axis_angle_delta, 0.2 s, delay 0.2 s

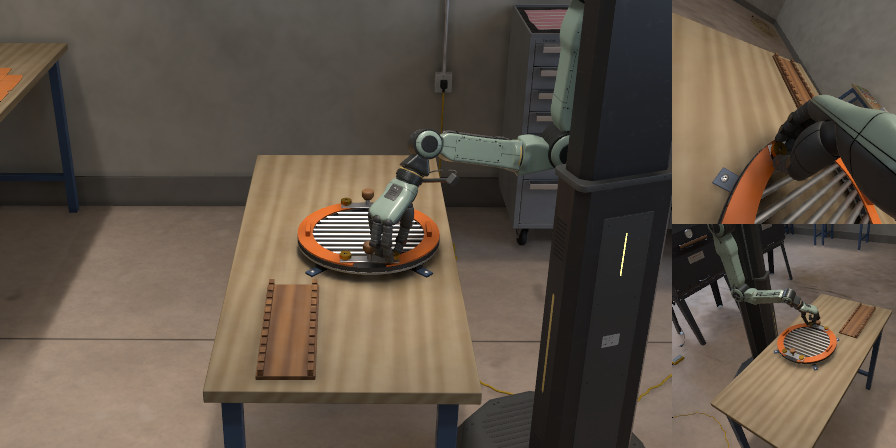R 74 454 68, 0 1 -100, -44 90 1, 18, tips 18 38 148, 31 77 150, 8 73 149, -13 51 68. Base. Camera -1756 1201 1140, 85 -28 -45, -32 -95 0

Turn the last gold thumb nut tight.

position: -0.2 -0.2 -0.1; rotation: -0.66 0.18 -0.73 0.7; gripper: 2.2; thumb: 0.0 -0.2 0.0; index: 0.0 0.2 0.0; middle: 0.0 0.2 0.0; ring: 0.0 -0.1 0.0
base: 0.0 0.0 0.0
